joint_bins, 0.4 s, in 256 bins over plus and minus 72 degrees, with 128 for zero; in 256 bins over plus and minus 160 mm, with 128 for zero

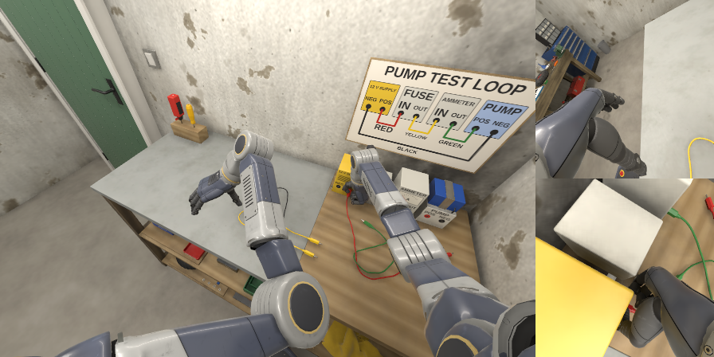R joints 27 55 -40 40 20 -81 124, 640 -362 33, 43 32 -84, -41 -76 -50, 1, tips 16 35 106, 19 56 108, 7 45 63, -10 43 56, -22 41 51. L joints -62 68 68 76 81 97 -104, 498 114 196, 1 -1 -100, -3 -100 1, 96, tips 15 12 123, 21 -106 124, 4 -106 125, -13 -107 122, -28 -104 102. Torso joints 674. Base. Camera 112 -5 687, 70 -4 -72, -6 -100 0

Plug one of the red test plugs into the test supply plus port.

130 125 128 133 127 126 129 8 124 108 141 124 146 141 128 128 128 128 128 128 128 128 128 128 128 128 129 128 128 128 255 128 128 128 128 128 128 128 128 128 128 128 128 128 128 128 128 128 128 128
